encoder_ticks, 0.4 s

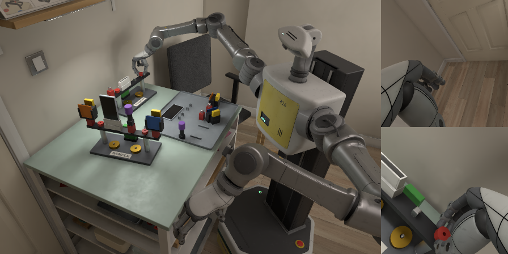R joints 95 111 -115 73 -78 41 -163, 499 -767 139, 0 0 -100, 80 -61 0, 18, tips 16 34 133, 26 67 134, 6 69 134, -11 43 68. L joints 66 86 -48 126 72 -76 60, 604 338 233, 0 0 -100, -100 0 0, 104, tips 9 10 133, 25 -112 135, 6 -113 135, -11 -113 131. Torso joints 625. Base. Camera 784 713 872, -30 -74 -61, -93 38 0
3125,3312,741,2882,1160,2519,190,18,16,34,133,26,67,134,6,69,134,-11,43,68,2795,3025,1498,3485,2871,1182,2727,104,9,10,133,25,-112,135,6,-113,135,-11,-113,131,625,0,0,2048

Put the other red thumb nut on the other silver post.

3135,3288,783,2910,959,2636,533,4,18,62,122,23,53,130,6,54,129,-11,44,63,2794,3025,1498,3485,2871,1183,2727,104,9,10,133,25,-112,135,6,-113,135,-11,-113,131,625,0,0,2048
